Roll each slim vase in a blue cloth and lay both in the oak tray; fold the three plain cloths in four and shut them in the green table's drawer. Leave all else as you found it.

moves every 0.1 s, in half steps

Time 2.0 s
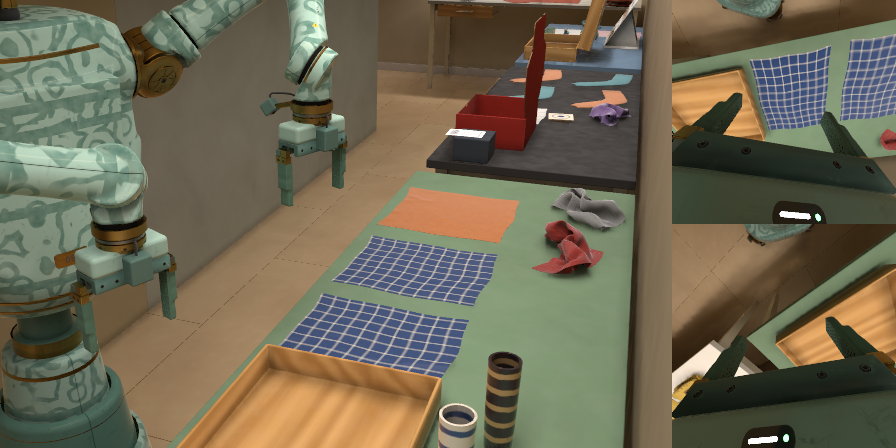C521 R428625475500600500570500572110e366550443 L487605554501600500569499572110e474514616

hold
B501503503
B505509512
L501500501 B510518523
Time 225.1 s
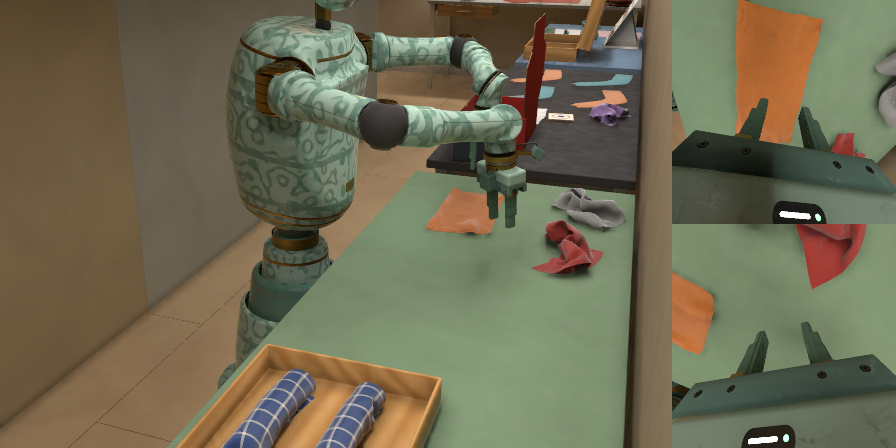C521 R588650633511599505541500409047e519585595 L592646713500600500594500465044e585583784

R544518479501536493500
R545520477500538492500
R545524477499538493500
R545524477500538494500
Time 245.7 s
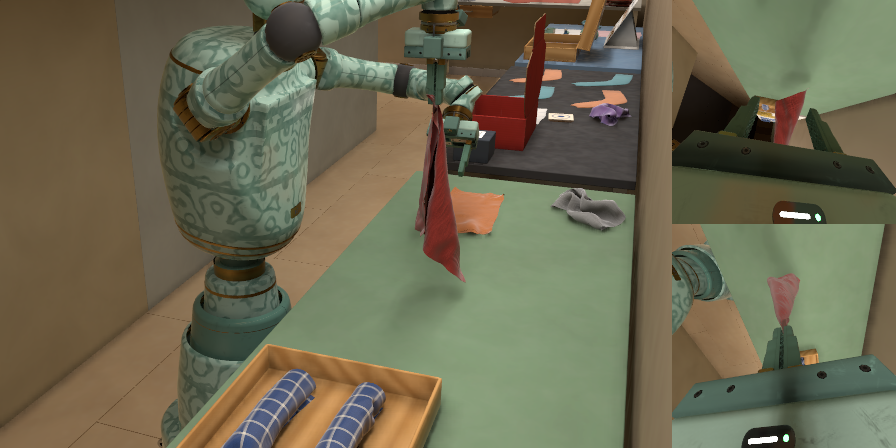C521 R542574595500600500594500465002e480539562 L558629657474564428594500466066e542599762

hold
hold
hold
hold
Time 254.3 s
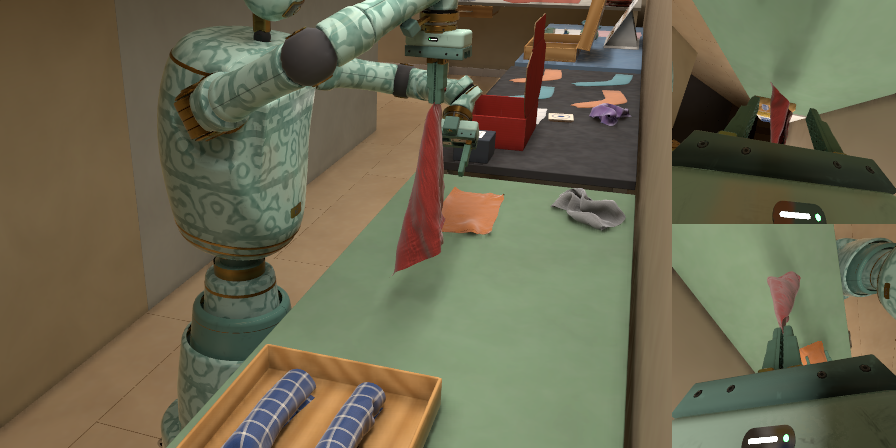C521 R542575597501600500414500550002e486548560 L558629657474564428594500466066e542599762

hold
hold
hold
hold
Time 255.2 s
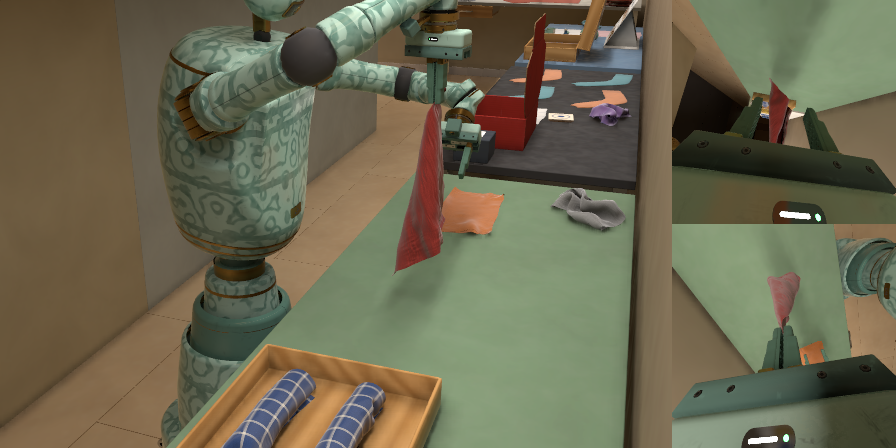C521 R542575597501600500414500550002e486548560 L559630653473561425594500466058e543600759

L508506452486500506496
L508506446484500507500
L510504445483500506495
L508506446483500506500
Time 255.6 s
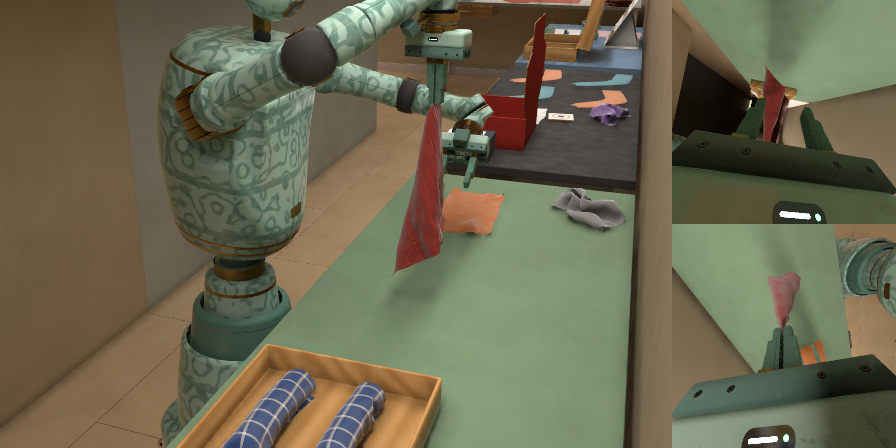C521 R542575597501600500414500550002e486548560 L561631641470550419594500465049e545607751

L504504448484500504496
L501504450487498504500
L501504453487498504496
L500504455487500504500
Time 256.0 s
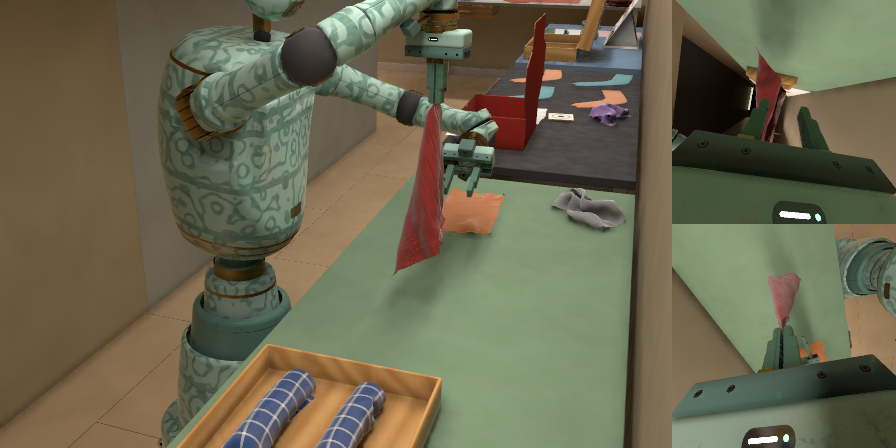C521 R542574597501600500414500550002e486548560 L562633631468541415594500465041e546613742

L498506453487500504495
L497504455490498504500e500516463
L496504459490498504496e499514467
L496502467492500503500
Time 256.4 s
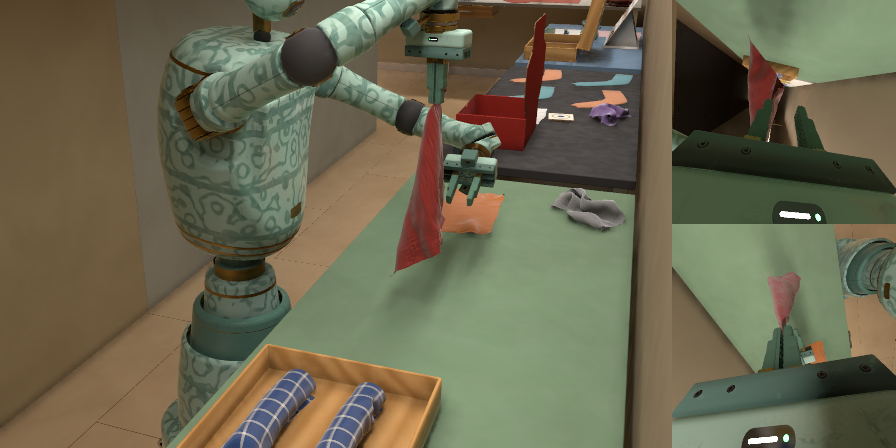C521 R542575597501600500414500550002e486548560 L562634621467533412594500465032e545617734

L497502475493500501500
L500500486
hold
hold
hold
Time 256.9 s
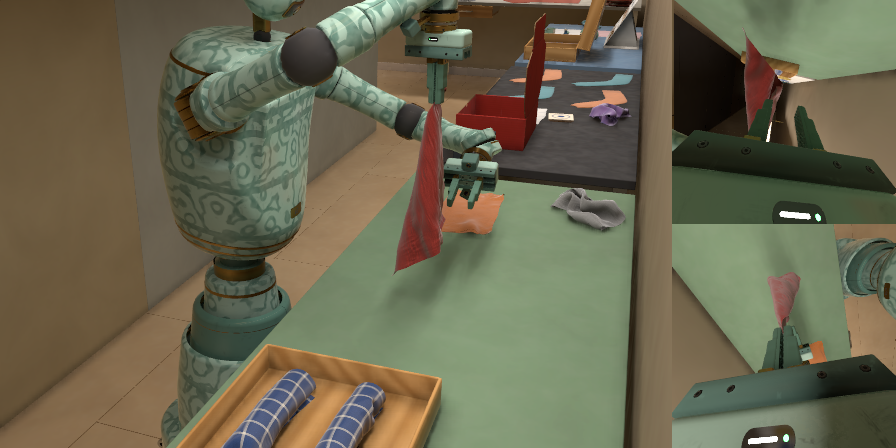C521 R542575597501600500414500550002e486548560 L562634619467531411594500465032e545619730

L494488497
L490476493
L487468490
L487464490
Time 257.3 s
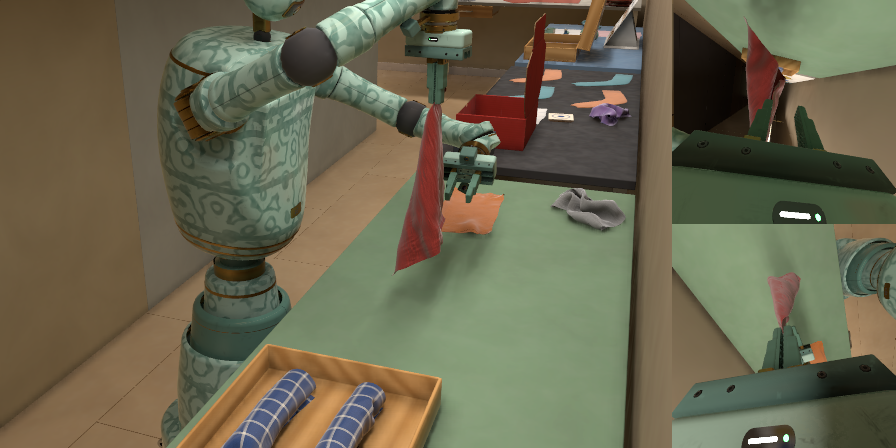C521 R542575597501600500414500550002e486548560 L560629617467531411594500465032e546617730

L487464487
L489466486
L489470483
L490474482
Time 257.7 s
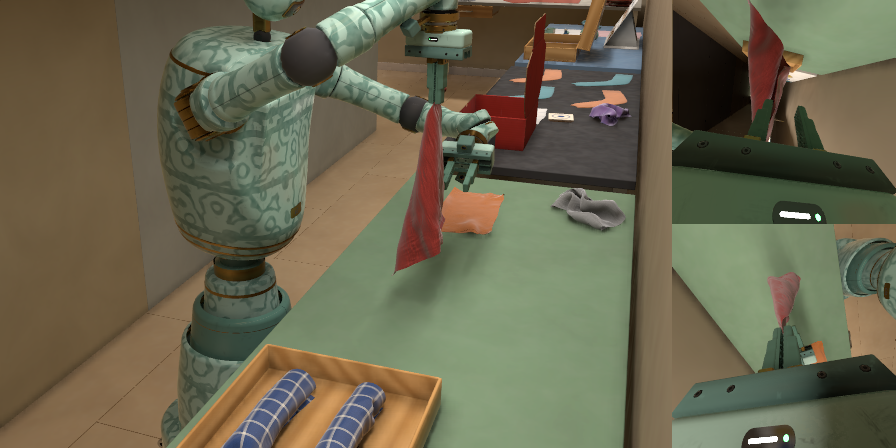C521 R542575597501600500414500550002e486548560 L558623614467531411594500465032e548614728

L490478482
L490478479
L490480479
L490484482500500500497
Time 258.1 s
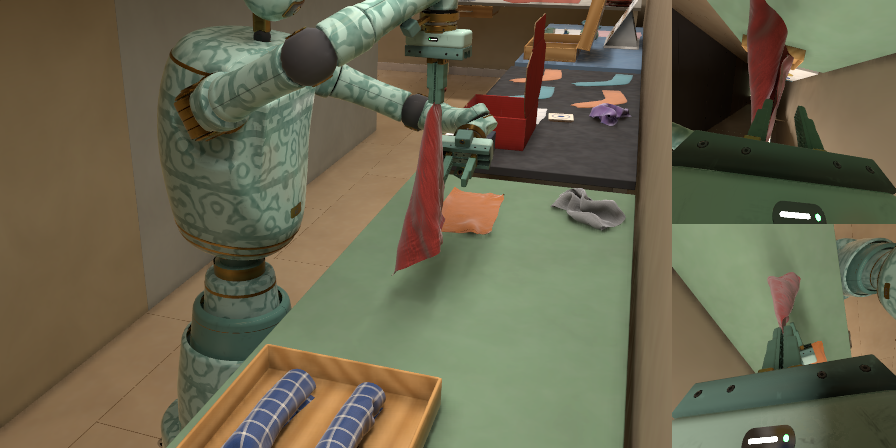C521 R542575597501600500414500550002e486548560 L556618609467531411594500465032e549611725

L491486483
L494486486
hold
hold
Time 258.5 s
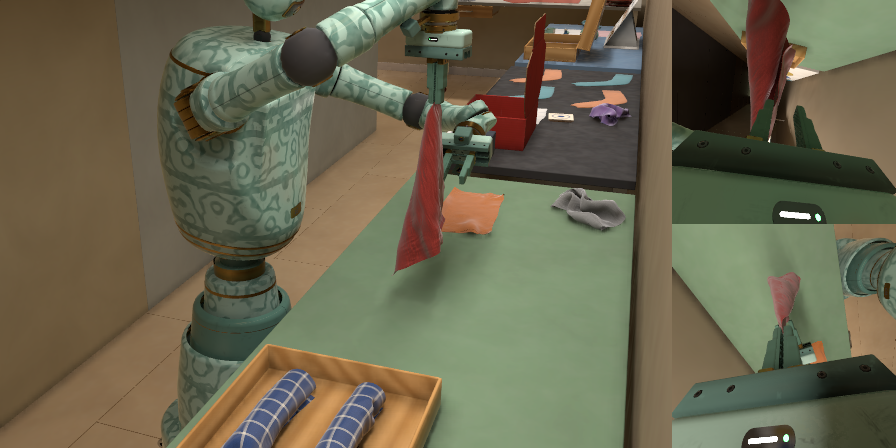C521 R542575597501600500414500550002e486548560 L555616607467531411594500465029e549610722

hold
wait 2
L496498496e503494497
L493498490e503492494
L489496486
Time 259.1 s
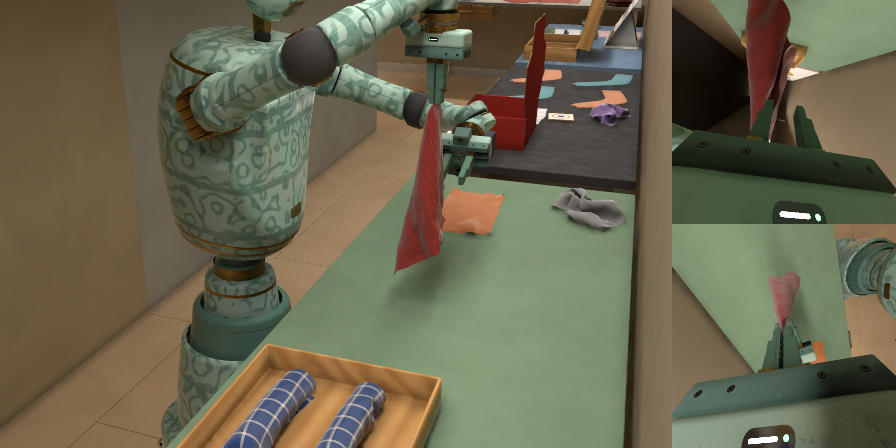C521 R542575597501600500414500550002e486548560 L554616605467531411594500465029e550609722

L487496484
L490498484
L491500486
L491500486
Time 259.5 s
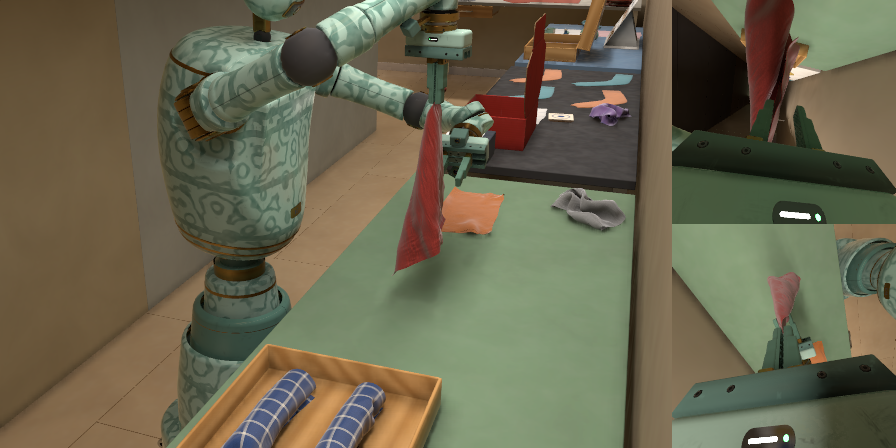C521 R542575597501600500414500550002e486548560 L553616602467531411594500465029e550609719

L493500484
L493502484
L493504484
L491504486
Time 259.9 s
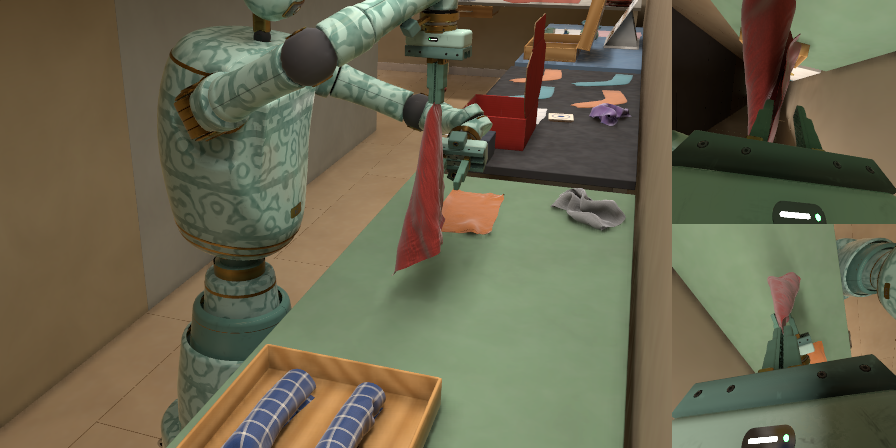C521 R542575597501600500414500550002e486548560 L551617598467531411594500465029e549609716

L493502487
L494502489
L496502493
L497500497
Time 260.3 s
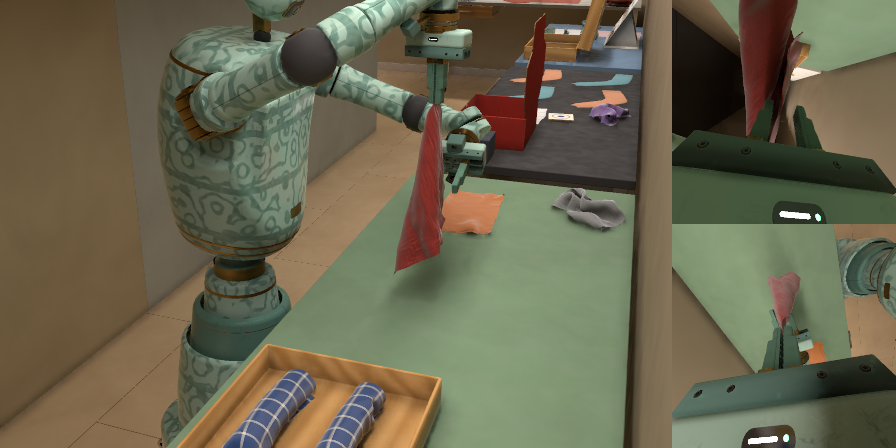C521 R542575597501600500414500550002e486548560 L550618596467531411594500465029e549609714

hold
hold
hold
L500506500500500500497
L500514500500500500496
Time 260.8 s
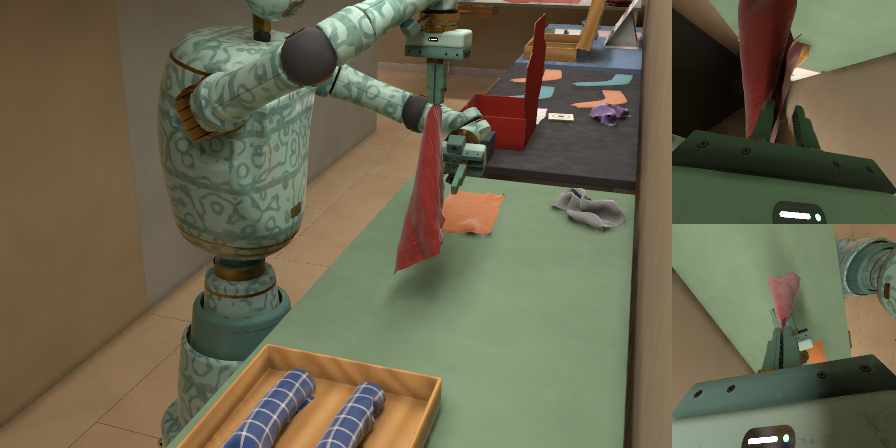C521 R542575597501600500414500550002e486548560 L550619596467531411594500465025e549610714

L500520500
L501522501
L500524503
L500524503
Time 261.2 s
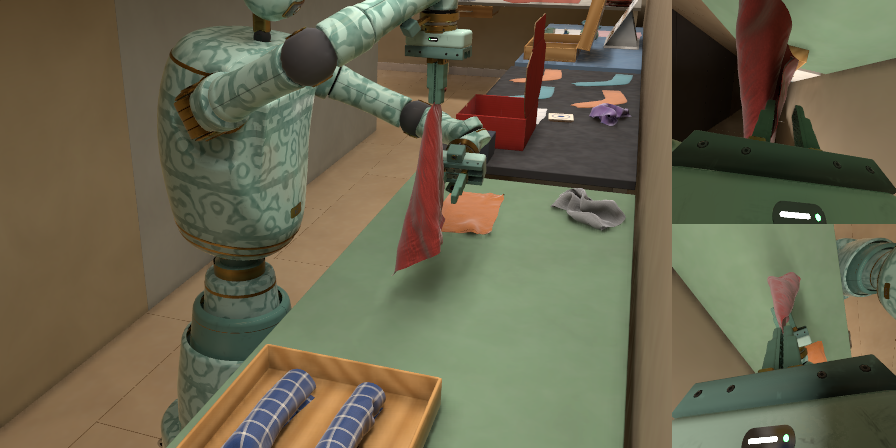C521 R542575597501600500414500550002e486548560 L551624596467531411594500465025e548613713

L501522501
L500524500500500500497
L500524500
L501522501
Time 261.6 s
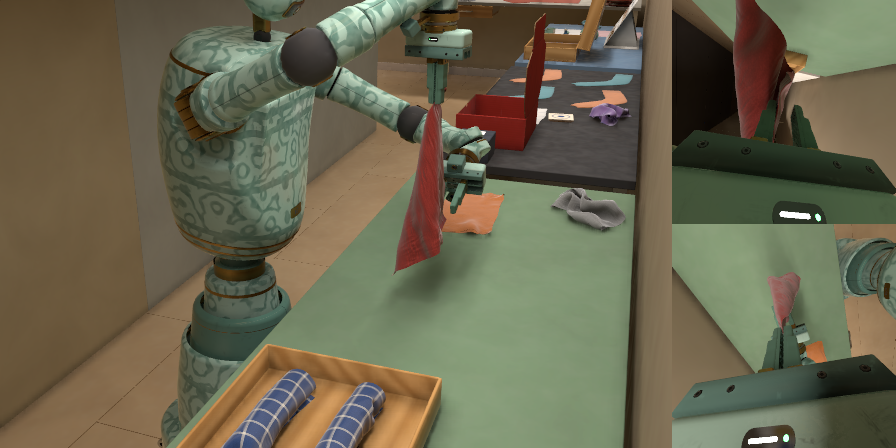C521 R542575597501600500414500550002e486548560 L551629596467531411594500465022e546616713

L500522503
L500522503
L501520501e497506500
L501518501
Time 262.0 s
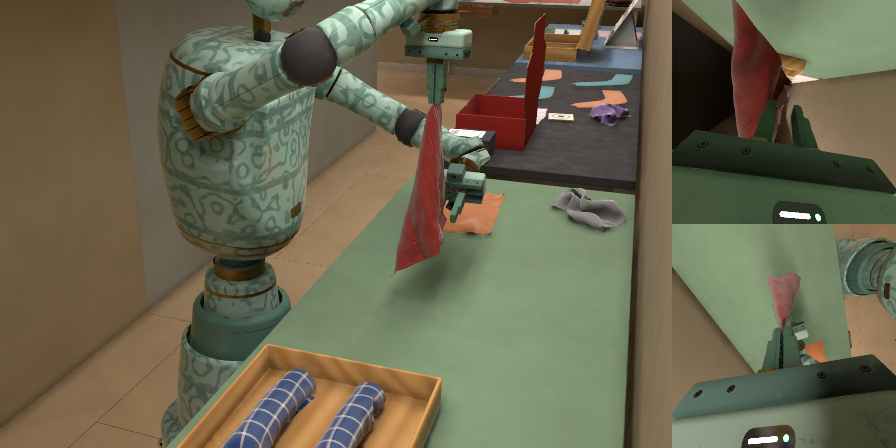C521 R542575597501600500414500550002e486548560 L551634597467531411594500465022e545619713

L501516501
L499512501
hold
L500500500
hold
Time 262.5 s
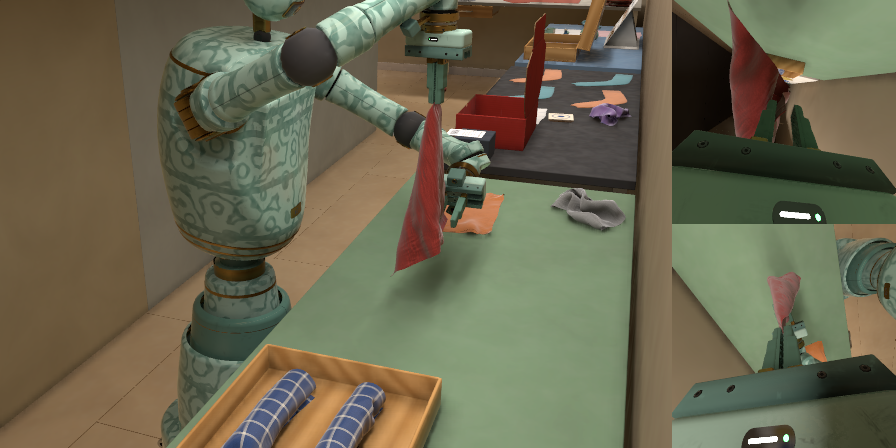C521 R542575597501600500414500550002e486548560 L552636597467531411594500465022e544620713

hold
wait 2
L496500501499500501492
L493500501499500501486
L493500501500500500500
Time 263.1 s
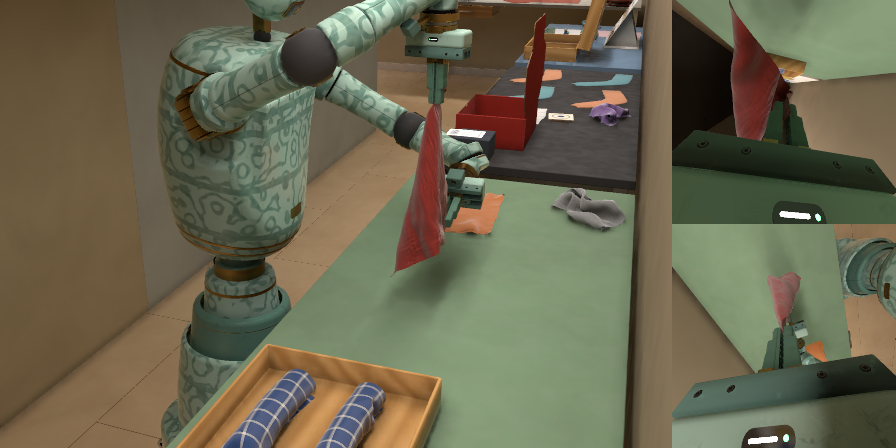C521 R542575597501600500414500550002e486548560 L551636597467530411594500465006e544620713

L494500500
hold
hold
L499498501500500500495
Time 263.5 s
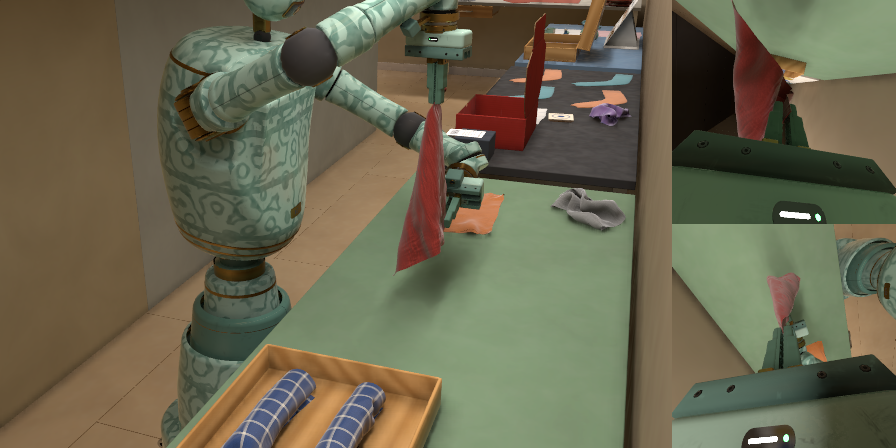C521 R542575597501600500414500550002e486548560 L550636597467531411594500465002e544620713

hold
hold
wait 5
R500500500500496500500 L503498511504500499500
R501502501499490501500 L507496524508500497500
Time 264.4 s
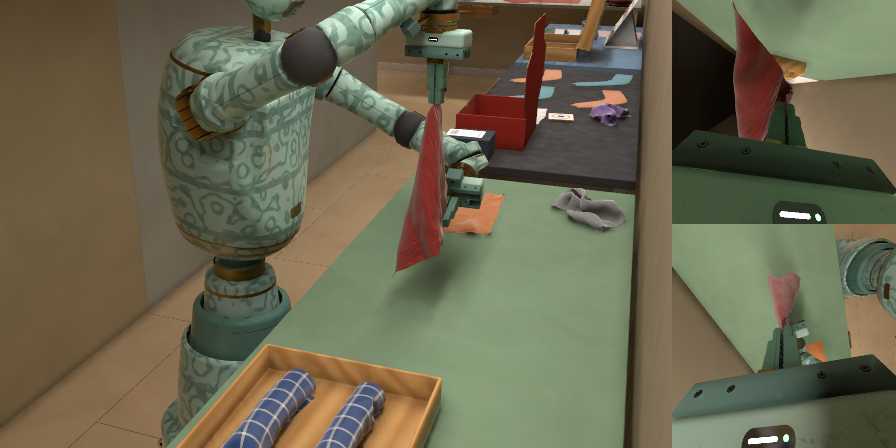C521 R542575596501600500413500549002e486548560 L551636598467532411594500465002e544620714

R503502503499484501500 L513492532510500496500
R504502501500482500500 L516490538511500494500
R504502499500480500500 L516490541513502496500
R504504499500478500500 L517490542514502494500
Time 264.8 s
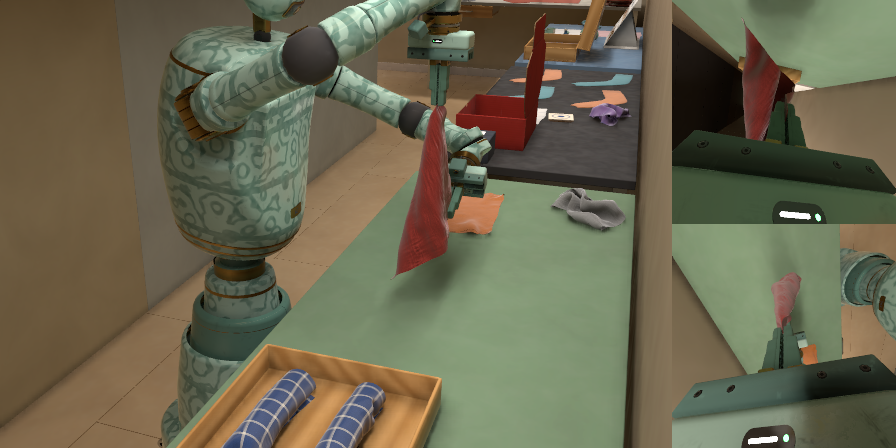C521 R543575597500600500408500540002e486548561 L554634605468539413594500466002e547614720

R504504499500476500500 L518490541514500494500
R504506499500476500500 L518490541514500494500e514460528
R506506500500474500500 L517490540516502493500e514460523
R507506499500472500500 L518490538516500493500e511464520
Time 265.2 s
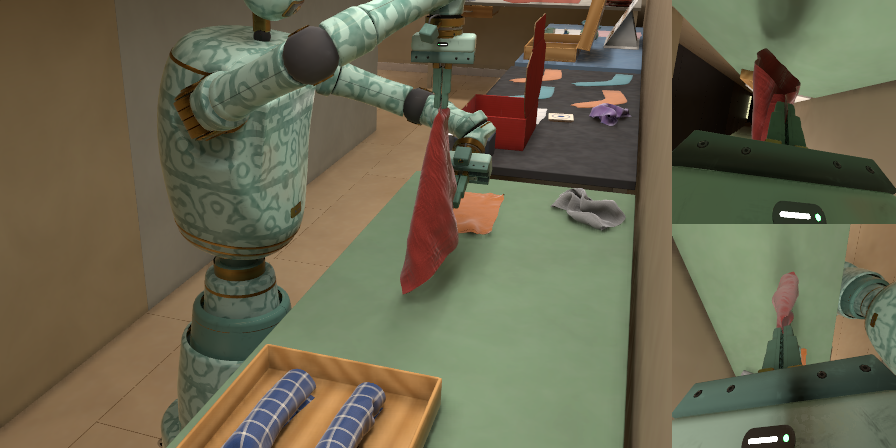C521 R545577596500600500402500520002e487548561 L558632614470550419594500465002e550607726

R508508497500470500500 L518490535517500494500
R508508497500470500500 L520488534517500494500
R508510497500466500500 L521488535518500493500
R510510499500464500500 L523488534518500493500
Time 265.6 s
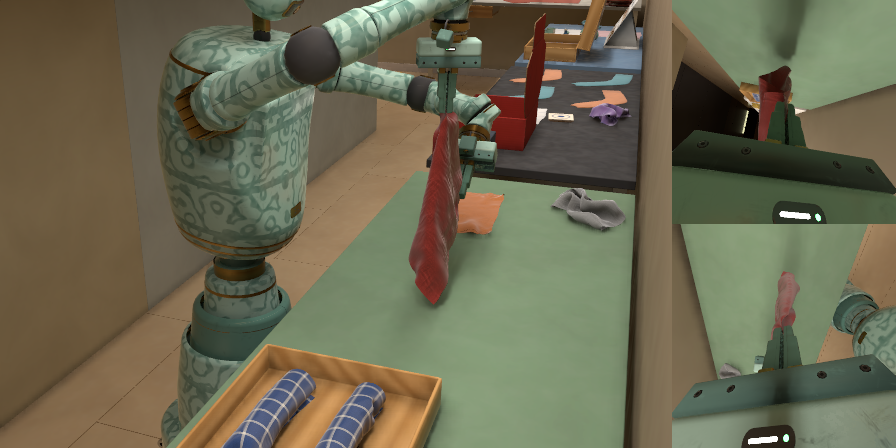C521 R547579596500600500400500497002e487548562 L562630622473561426594500465002e552600730

R511510497499464499500 L523486534518500493500
R511510497499464499500 L523486531518500493500
R510512496500464500500 L521484530518502493500
R510512496500464500500 L520484528518502493500
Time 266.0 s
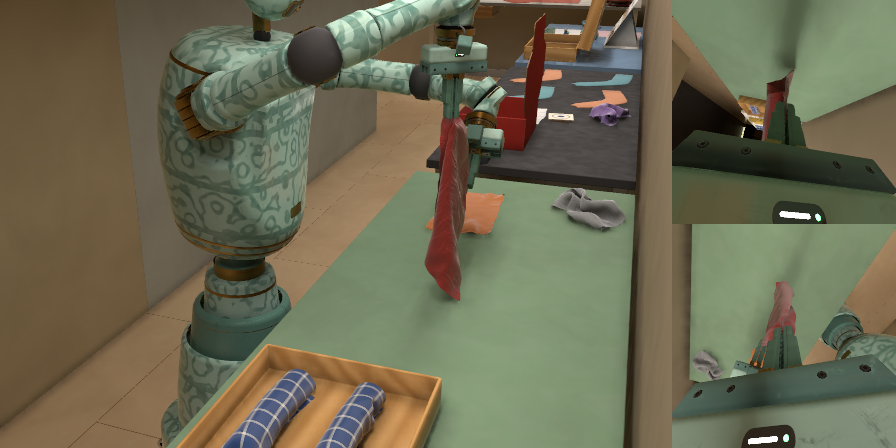C521 R550581595500600500405500470002e488548563 L567627629476572435594500465002e554592731

R510512496500466500500 L520484525518500493500
R511510497500466500500 L520484525518500493500
R510510499500466500500 L520482525518500493500
R510512499500466500500e507512501 L518480524518500493500
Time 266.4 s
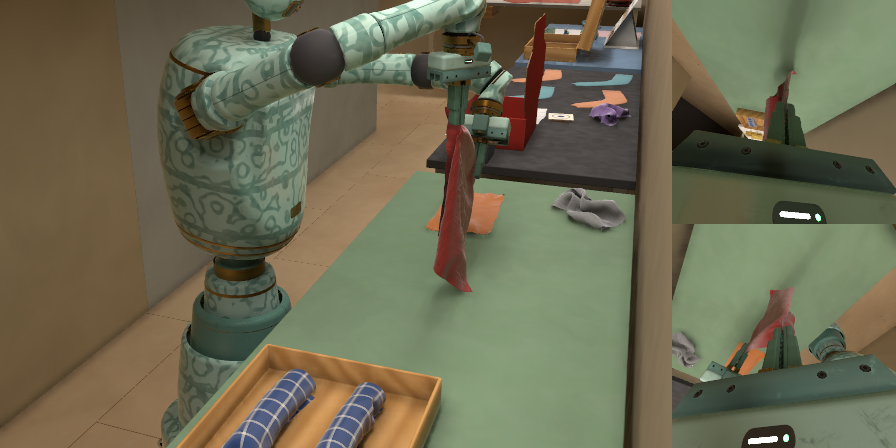C521 R552584594500600500416500446002e489549564 L572624635479581445594500465002e554585730

R510512496500466500500 L518476524520500491500
R510512496500466500500 L518478524520500491500
R511512497499466499500 L518476524518500493500
R511514497500466500500 L518476521518500493500
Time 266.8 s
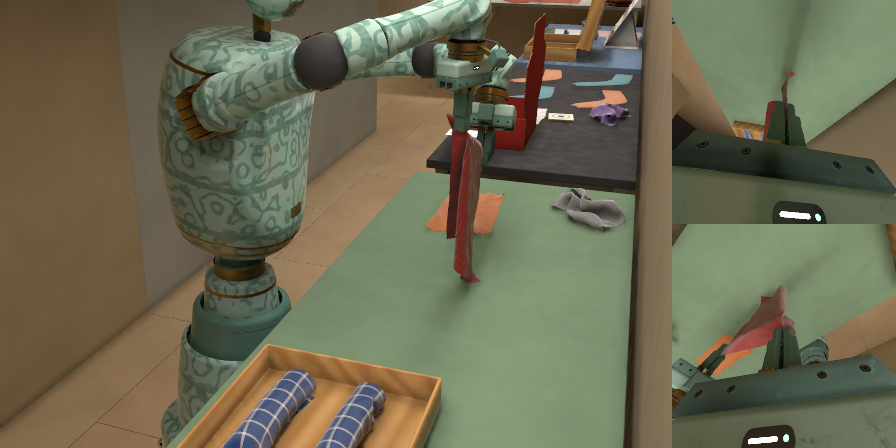C521 R555587593500600500432500427002e491551564 L576619640484589457594500465002e555578728

R511514497500466500500 L517474520520500491500
R510512496500466500500 L517474517520500491500
R510510496500466500500 L516472513518500493500
R511512497500466500500 L514472511518500493500
